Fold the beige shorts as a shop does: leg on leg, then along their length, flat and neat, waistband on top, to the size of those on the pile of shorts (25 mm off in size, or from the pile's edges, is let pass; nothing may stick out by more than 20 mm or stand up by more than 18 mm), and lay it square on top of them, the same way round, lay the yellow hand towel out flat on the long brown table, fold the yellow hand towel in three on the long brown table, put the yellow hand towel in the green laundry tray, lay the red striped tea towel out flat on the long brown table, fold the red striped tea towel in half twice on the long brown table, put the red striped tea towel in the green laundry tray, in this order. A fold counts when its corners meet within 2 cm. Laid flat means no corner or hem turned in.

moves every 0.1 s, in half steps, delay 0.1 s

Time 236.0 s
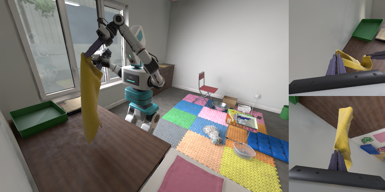C524 R414557454484553416598515491002e377538566 L422522424436568464484535592004e512533438

R476474506506494524500 L504498489522478515500
R475474503504492523500 L502500488523478513500
R475476503505492521500 L502500490523480513500
R475478503505494519500 L502498490521482512500
R487484501503496514500 L503498493514488508500
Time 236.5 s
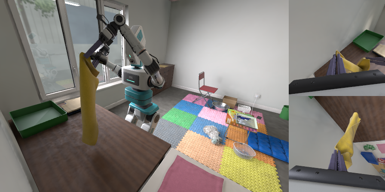C524 R407550456479553418593536499002e378536568 L422522421434567465463511592004e513535436

hold
hold
hold
hold
hold
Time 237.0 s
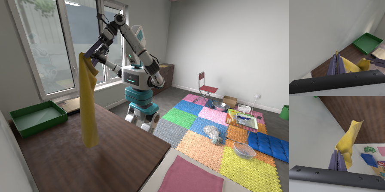C524 R406549456477553418592540500002e379535569 L422522420434567466459506591004e513535436

R493494495503498508500 L501502496509492505500
R484488492507494516500 L504504491519484512500
R481484488509492516500 L505506487525482514500
R484484487509492516500 L504506489525482512500
R483484489508492518500 L504506491525482512500
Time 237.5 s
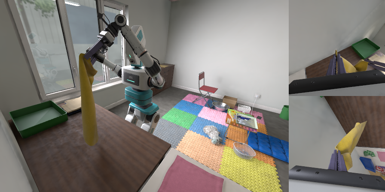C524 R403546454476555420587548506002e380534567 L423523418433567468450490586004e515536434

R481486488506494517500 L504506489524480511500
R481486488506494517500 L504504489524480511500
R483484489508492518500 L502504490523482513500
R483484489509492516500 L502506490525482514500
R483484489509492516500 L504506489525482512500
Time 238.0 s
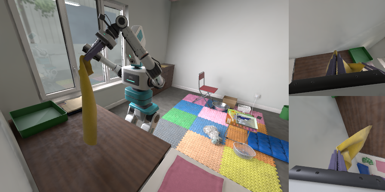C524 R398542451472556422578561516002e382532564 L424524415430566471438466570004e516539432

R481484488508492518500 L504504489524482511500
R481484488506494517500 L504504489524482511500
R481484488506494517500 L504506489523482513500
R483484489508492518500 L504506489523482513500
R483486489508492518500 L504504489525482512500
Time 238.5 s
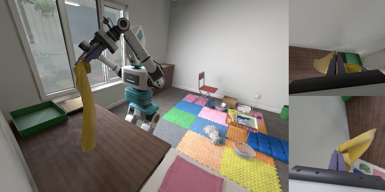C524 R393538447468558425566571526002e384530560 L425526412428564473433444549004e518543430

R483484489506494517500 L504504489525482512500
R481484488506492517500 L504506489524480511500
R483484489509492516500 L504506489524480511500
R483484489509494516500 L502504488523482513500
R483484489508492518500 L502506488525482514500
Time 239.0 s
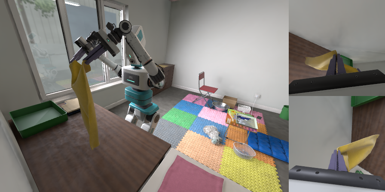C524 R388534444465558427552577537002e386529556 L426527409425562475434428521004e521546427

R481484488506492517500 L504506489525482512500
R481484488506492517500 L504504491524482511500
R483484489508492518500 L504504491524482511500
R485486490507494516500 L504504489522484511500
R491492495505496510500 L503504493514490508500
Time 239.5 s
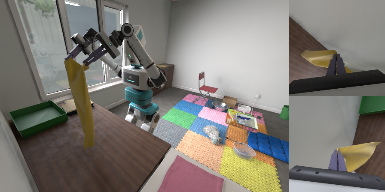C524 R383529441461558428536581546002e389527552 L427529406423558475441419493004e523550425

R496496499
hold
hold
R500500500
hold
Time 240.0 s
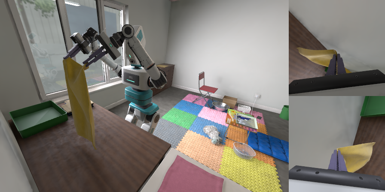C524 R382529441460557429533582547002e390527551 L427529405422558476443418488004e524551425

hold
hold
hold
hold
hold
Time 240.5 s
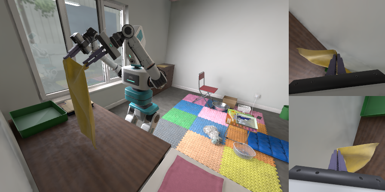C524 R382529441460557429533582547002e390527551 L427529405422558476443418488004e524551425

hold
hold
hold
hold
hold
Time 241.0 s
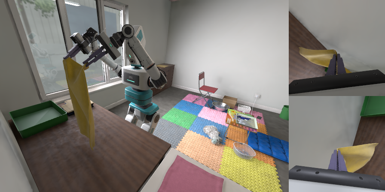C524 R382529441460557429533582547002e390527551 L427529405422558476443418488004e524551425

hold
hold
hold
hold
hold
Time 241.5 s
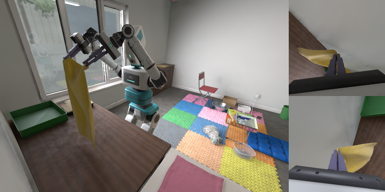C524 R382529441460557429533582547002e390527551 L427529405422558476443418488004e524551425

hold
hold
hold
hold
hold
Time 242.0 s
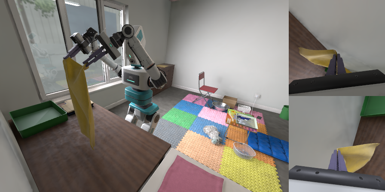C524 R382529441460557429533582547002e390527551 L427529405422558476443418488004e524551425

hold
hold
hold
hold
hold
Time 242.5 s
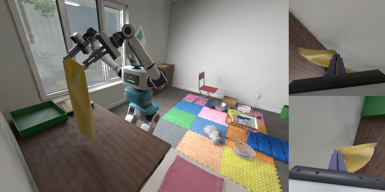C524 R382529441460557429533582547002e390527551 L427529405422558476443418488004e524551425

hold
R485506483495500502500 L488504480499496504500
R469512464492500505500e495510492 L475510460496492509500
R462514455492500505500 L467516453496492511500
R465512457489500506500 L467514451496490511500
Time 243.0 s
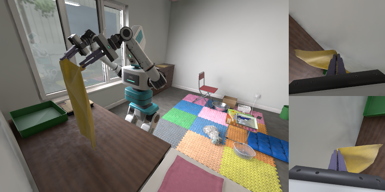C524 R378530436458554427531584544002e389528550 L424530400421554472447416487004e523552424

R466512459489500506500 L469510454496490511500
R464512460489500506500 L468512455496492511500
R465512458489500506500 L469512454494492510500
R465512457489500506500 L469514454494490510500
R465510458489500506500 L470512454496490511500
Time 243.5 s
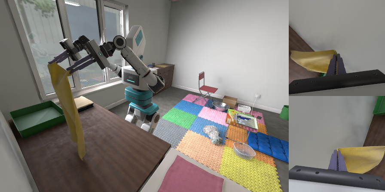C524 R368534424456545422527589536002e387533545 L415534387419545463456411487004e521558423

R464512460489500506500 L469512454496492511500
R465514458489500506500 L469512454496492511500
R465512458489500506500 L469512454496490511500
R465510458489500506500 L469510454493490512500
R468512460489500506500 L470512456494492510500
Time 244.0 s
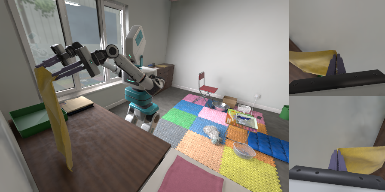C524 R358538412454535419522594528002e387539539 L406537374418536455466407487004e516562423

R472512468492500505500 L476514463495494509500
R478512474492500505500 L480512473495496509500
R483512476492500503500 L483512478495496507500
R483512476492500503500 L483512476497496507500
R481512478494500504500 L483512476497496507500
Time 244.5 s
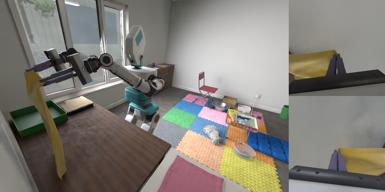C524 R352541404452527416518596521002e387544533 L400541365418528449474404490004e512566423

R483512478493500506500 L483514476495496507500
R483512478492500505500 L483512478495496507500
R481512478492500503500 L483512478495496507500
R483512476492500503500 L483514476495496507500
R485512477494500504500 L485514479495496507500
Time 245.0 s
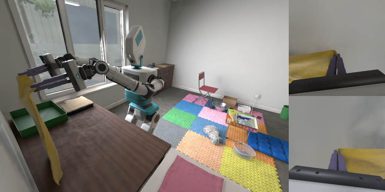C524 R346545398452520415515598515002e388549528 L395545359419521446480402493004e508569424

R490510487497500503500 L490510487
R497510497 L498508495
R499506502 L500506500
R500506500 L500508500
R498508499 L500508500
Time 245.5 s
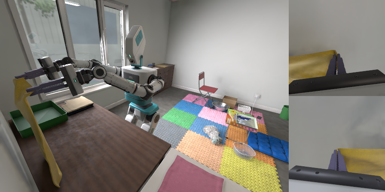C524 R345548396451518414513598513002e389552526 L393548357419518444482402494004e506571424

R500508500 L500508500
hold
hold
R500500500
hold
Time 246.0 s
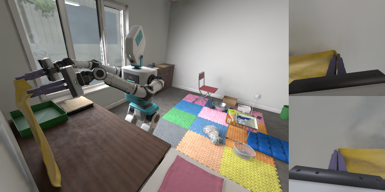C524 R345549396451518414513598513002e388552526 L393549357419518444482402494004e507572424

hold
hold
hold
R500502500 L500502500
R501506503 L501508503
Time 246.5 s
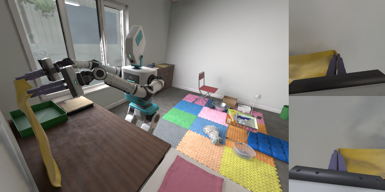C524 R345549395451518414513598513002e388553526 L393549357419518444482402494004e507572424

R508512512 L510514513
R515516521501500498500 L517516522501502498500
R520514527503500499500 L520514527
R521514528503500499500e482488530 L521514528503502497500
R521516528503500497500 L521518528503502497500
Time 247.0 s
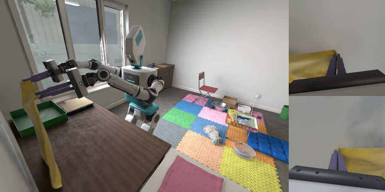C524 R348553400451519415514598514002e384552531 L397553361419519445481402494004e512576422

R520516527 L520516527503502497500
R520516527503500499500 L520516527501502496500
R520516527504500500500 L520516527501502496500
R522516526505500498500 L520516527
R522518526503500497500 L520518527503504497500
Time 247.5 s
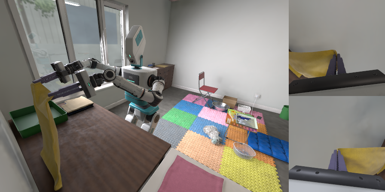C524 R354557408452523415516597517002e380551539 L402558369419523447478403492004e520580420

R523524530505500498500 L523524528504504495500
R526532534508500497500 L526530534505504493500
R527536536508500495500 L527536536505504491500
R527536536508500495500 L527536536505506491500e537504497
R527536536508500495500 L527536536505506491500
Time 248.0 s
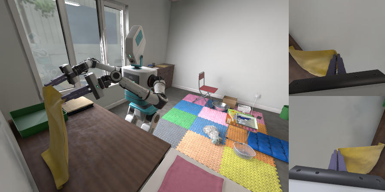C524 R361565417453529417519596523002e377551545 L409565378418530451472405489004e528583419

R528536534508500495500 L527536536505506491500
R528536534508500495500e495494519 L527536536505506491500
R525536535508500495500 L528536534505504493500
R526538534508500497500 L526538534503502493500
R526540534508500497500 L524540533503502493500
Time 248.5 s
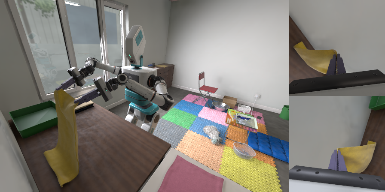C524 R369575427454537419523593529002e374551551 L417576388419537455465407487004e537585419

R525542531506500496500 L524540533505502493500
R525540531506500496500 L525540531504504495500
R525540531505500498500 L525540531502504494500
R524542533505500498500 L524540533502502494500
R524542533506500496500 L524542533502502494500
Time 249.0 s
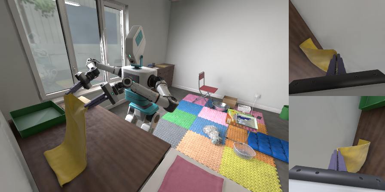C524 R376586435455542421525591534002e372554555 L424587397420542458460409486004e546589420

R525542531506500496500e496502509 L524542533504502495500e528502506
R525542531505500498500 L525540531504502495500
R523536530505500498500 L523538530502502494500
R514524518505500498500 L512524518
L504508506
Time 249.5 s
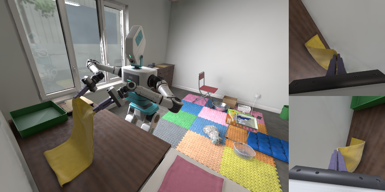C524 R382597444456546423527589537002e370556558 L430597405421546460456411484004e553591422

hold
L500500500501500498500
hold
hold
hold
